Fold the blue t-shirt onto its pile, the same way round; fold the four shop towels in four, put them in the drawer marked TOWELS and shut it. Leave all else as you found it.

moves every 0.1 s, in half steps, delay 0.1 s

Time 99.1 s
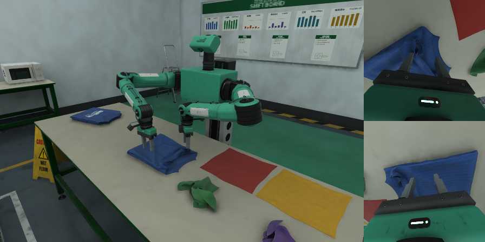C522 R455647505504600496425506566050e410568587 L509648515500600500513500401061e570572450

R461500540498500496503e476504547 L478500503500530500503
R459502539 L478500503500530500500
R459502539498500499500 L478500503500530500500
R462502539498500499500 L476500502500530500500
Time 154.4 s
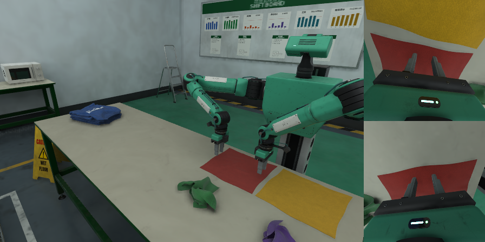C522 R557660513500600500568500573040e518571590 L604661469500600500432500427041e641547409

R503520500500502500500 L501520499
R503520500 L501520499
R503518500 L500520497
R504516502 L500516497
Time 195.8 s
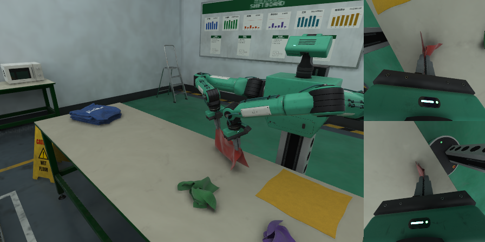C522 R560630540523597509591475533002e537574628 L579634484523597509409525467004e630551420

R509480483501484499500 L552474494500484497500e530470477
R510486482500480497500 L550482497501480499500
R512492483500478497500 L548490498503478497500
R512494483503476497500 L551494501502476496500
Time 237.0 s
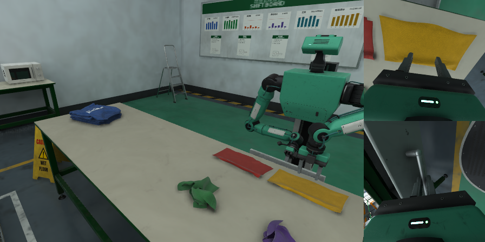C522 R674702543452573451551569552012e651670648 L648650447500600500572500431060e729552433

R526498525
R526498525
R526498525
R526498525
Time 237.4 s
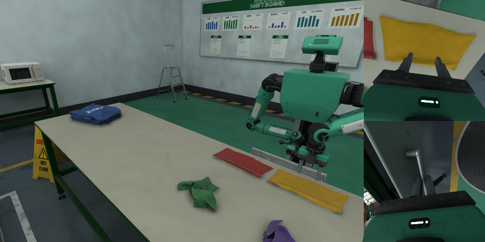C522 R678702547452573451551569552012e653669652 L648650447500600500572500431060e729552433

R524498522
R521498519
R517498515
R513498510
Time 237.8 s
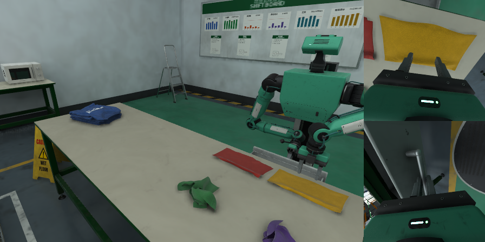C522 R682702551452572451551569552012e655668654 L648650447500600500572500431060e729552433

hold
hold
R506498503501498499520
hold
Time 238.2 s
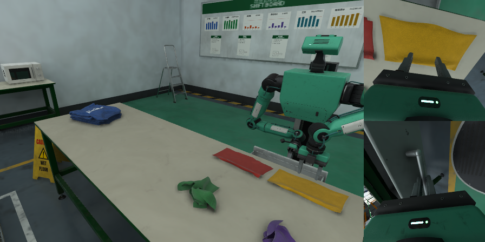C522 R682702551452572451551569552012e655668654 L648650447500600500572500431060e729552433

hold
hold
R500498500500500500484
R506490506
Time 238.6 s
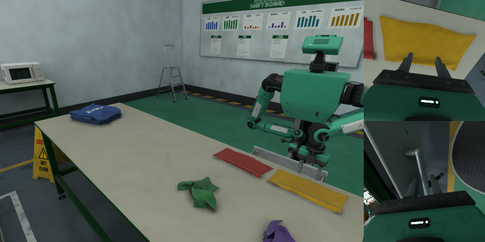C522 R683702551453573451551568553026e655668654 L648650447500600500572500431060e729552433

R512480513500500500506e501498504
R519474520e504498507
R518472522
R514478517
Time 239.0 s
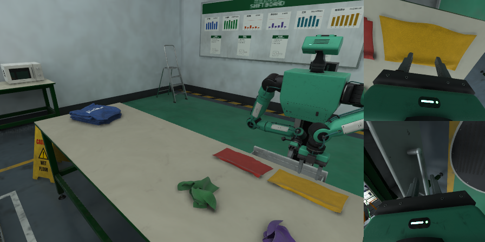C522 R686697555453573451551568553032e656667656 L648650447500600500572500431060e729552433

hold
R501498501
hold
hold
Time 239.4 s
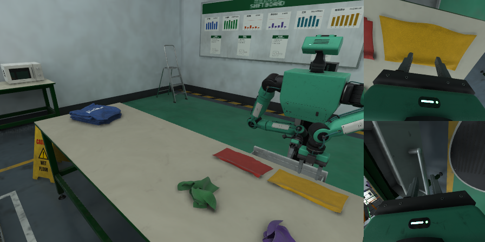C522 R687696556453573451551568553032e657667656 L648650447500600500572500431060e729552433

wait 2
R501494501
R501486501e500488500 L501500501e494496500
R501478501e499476499 Le490492498
R500472503e497468500 Le487488498
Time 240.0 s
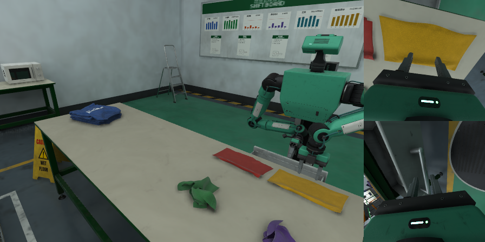C522 R687693556453573451551568553032e657664656 L648650447500600500572500431060e728551433

R499468501e497468500 L499500501e487486498
R500464500e500464500 Le487486498
R501462501e500460500 Le487484498
R501460501e499460499 Le487484498
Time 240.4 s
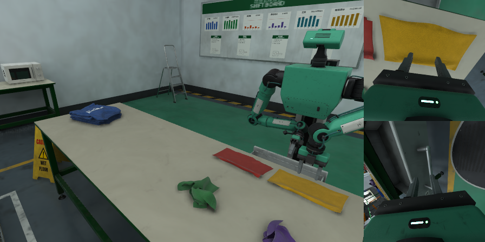C522 R687686556453573451551568553032e657657657 L648650447500600500572500431060e726547433

R501460501e499462499 Le489484500
R501464501e499464499 Le489486500
R500468503e500470500 L500496503e492488500
R499476501e500476500 Le493490501
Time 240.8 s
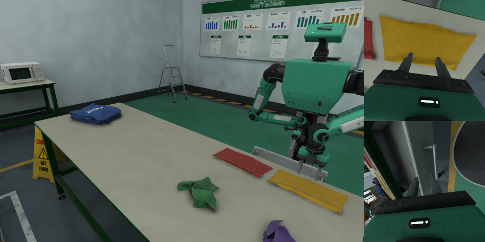C522 R687677556453573451551568553032e657649656 L648650447500600500572500431060e723544433

R501482501e500484500
R501490501
hold
hold
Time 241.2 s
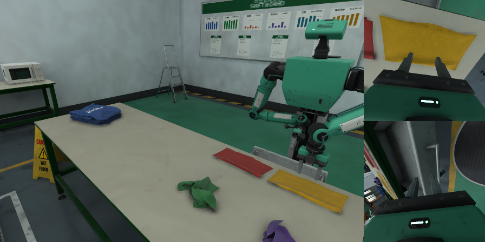C522 R687676556453573451551568553032e657647656 L648650447500600500572500431060e723543433

hold
R486498488497502497500
R469496474493506496500
R449494458492510494500
R436492448489512491500
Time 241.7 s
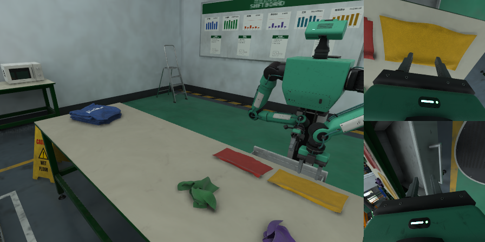C522 R682676552453573450554569549032e655648654 L648650447500600500572500431060e723543433

R432490446487514490500e471510470 L501498501
R433488450487514490503e471508470
R435486455490516487500e477506473
R434484460492520483500e482506473
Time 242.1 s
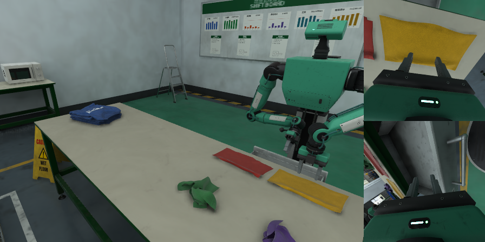C522 R667674540453572449563568537035e649649649 L648650447500600500572500431060e723543433

R436480465493522481500
R437478469493522479503
R437474472493520479500
R437472475493520479500
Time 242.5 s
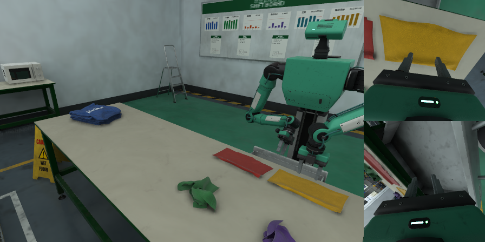C522 R654670533457577452578558523038e647651643 L648650447500600500572500431060e723543433

R437468475493522479500
R438468476493522479504
R443470478495522480500
R441472479495522480500
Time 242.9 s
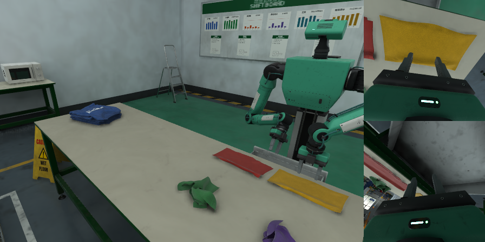C522 R638662526463582456590544506042e645653636 L648650447500600500572500431060e723543433

R444474479498524480500
R445474480502524482504
R449474482505524482500
R448474483505524482500
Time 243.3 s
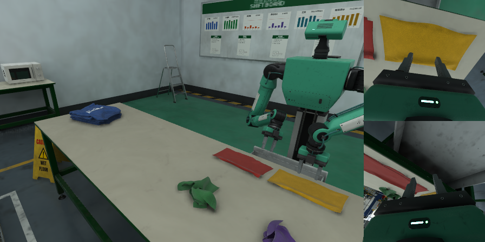C522 R627657522468587462595530490046e645654625 L648650447500600500572500431060e723543433

R449474485505524482500
R451474486507524482505
R452476485507524482500
R452476485506524480500
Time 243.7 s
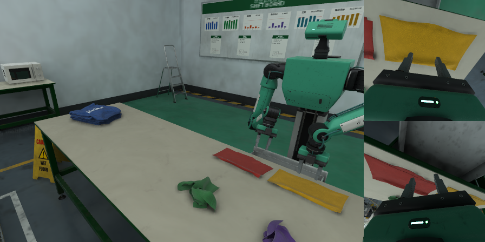C522 R617653519474592470595519476051e644655610 L648650447500600500572500431060e723543433

R454480483505524482500
R457484481506524483504e462486443
R461490479506522486500e379464483
R461496485506520486500e354454504
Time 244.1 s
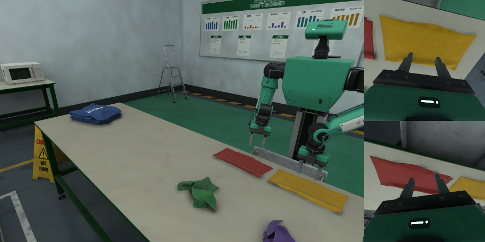C522 R607649513483596478591507459055e632651600 L648650447500600500572500431060e723543433

R456500489509522486500e390456495
R455500482510522485500e416456478
R455498476512524486503e420450471
R454500475513526488500e430450467
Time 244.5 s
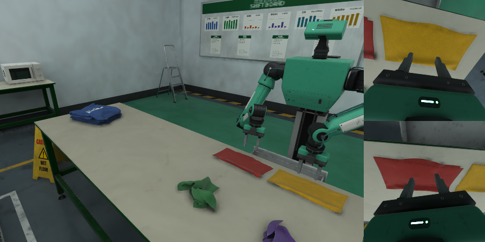C522 R598649510490599487584502446058e611641597 L648650447500600500572500431060e723543433

R455500474512524489500e446456463
R460500475510522487500e460462464
R467502479509518489500e471468467
R475502482507514493500e482476473
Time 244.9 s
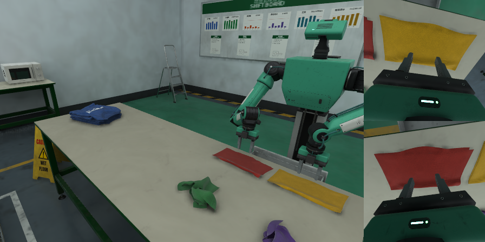C522 R588650504498600498573500431058e602633590 L648650447500600500572500431060e723543433

R485500490503510497503e491486481
R494498497501504499500
hold
hold
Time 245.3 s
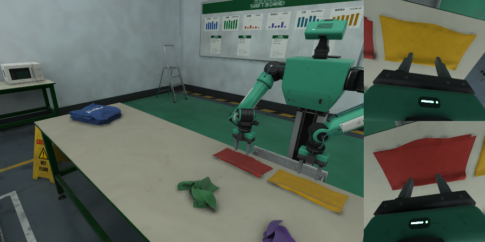C522 R586650502500600500570500428061e600631588 L648650447500600500572500431060e723543433

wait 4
R503498500
hold
hold
hold
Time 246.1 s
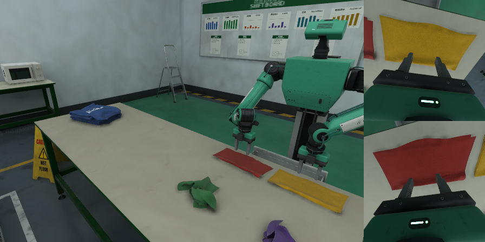C522 R586650502500600500570500429061e601631587 L648650447500600500572500431060e723543433

L501508501e499516499
L501520499e502532496
L502534496499502501500e503546494
L500544494e503560494
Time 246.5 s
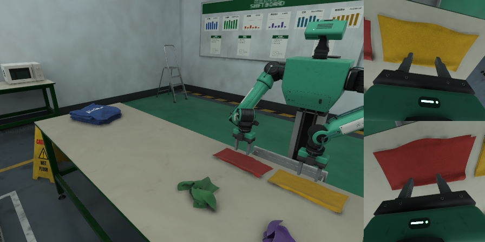C522 R586650502500600500570500429061e601631587 L648654446500600500572500430060e724548432

L500544494500502500500e502562496
L502538496500502500500e497546500
L500530497e496530501
L500520500499502501500
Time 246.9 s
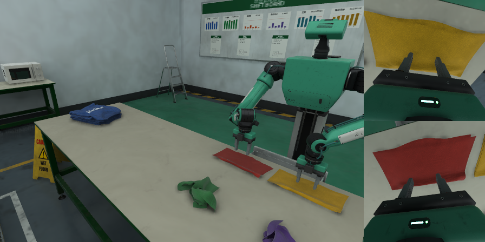C522 R587650502500600500570500429061e601631587 L648663445500600500571500429060e724557431

L500508500
hold
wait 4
L501498499
hold
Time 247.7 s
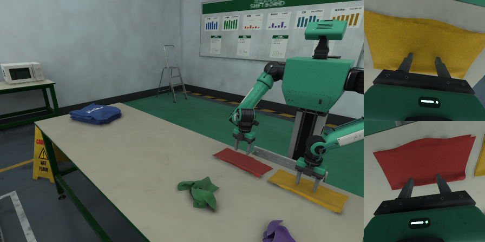C522 R586650502500600500570500429061e600632587 L648665445500600499570500429060e724558431

hold
hold
L501502501
L501506501
L500508503
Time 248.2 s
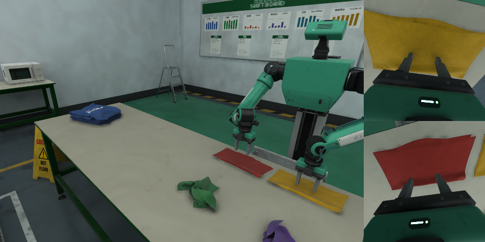C522 R586650502500600500570500429061e600632587 L648665444500600499570500429060e724559431

L500506503
L501506501
L501506501
hold
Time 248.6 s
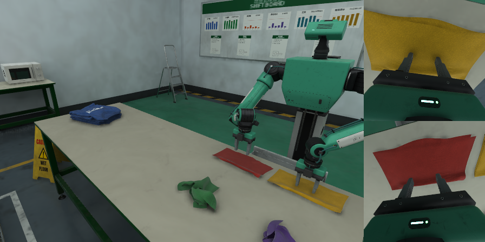C522 R586650502500600500570500429061e600632587 L648667444500600499570500429060e724560432

hold
L501498501500500500497
L501498501500500500496
hold
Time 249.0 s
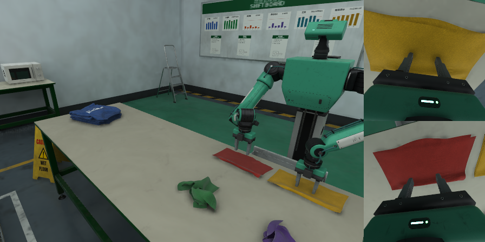C522 R586650502500600500570500429061e600632587 L648667444500600499570500429056e724560432

L501498501500500500503
hold
hold
hold
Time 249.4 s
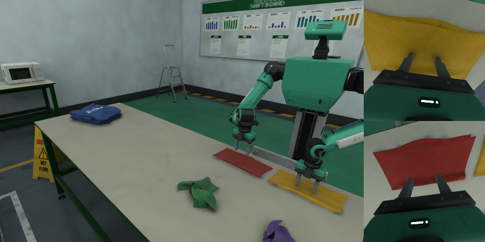C522 R586650502500600500570500429061e600632587 L648667444500600500570500429059e724560432

L500500503500500500492
L500500503500500500490
L501500501500500500490
L501500501500500500497
hold
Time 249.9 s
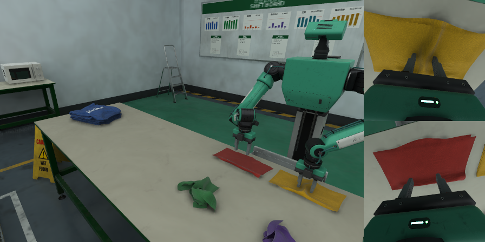C522 R586650502500600500570500429061e600632587 L648667444500600500570500429046e723560432

L501500501500500500492
hold
L501500501500500500490
hold
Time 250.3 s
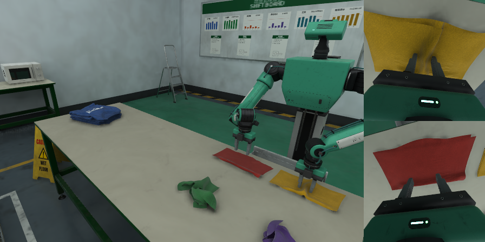C522 R586650502500600500570500429061e600632587 L648667444500600500570500429031e723560432

L501500501500500500510
hold
hold
hold
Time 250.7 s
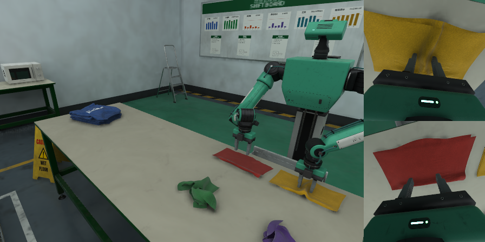C522 R586650502500600500570500429061e600632587 L648667444500600500570500429041e723560432

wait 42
L501500501500500500490
L501500501500500500490
L501500501500500500495
L501500501500500500503
